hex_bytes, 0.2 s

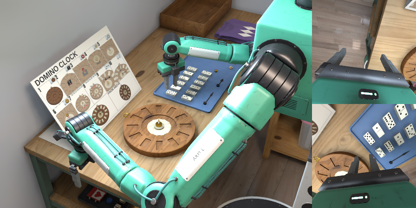R 45 1055 1403, 0 100 0, 87 0 49, 32. L -247 1034 894, 0 100 0, 49 0 87, 110. Base. Camera 1155, -1 64 77, 100 2 0

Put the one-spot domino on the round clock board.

97D9B789C8007FD4AFB4A8018057FE800800800000800800800
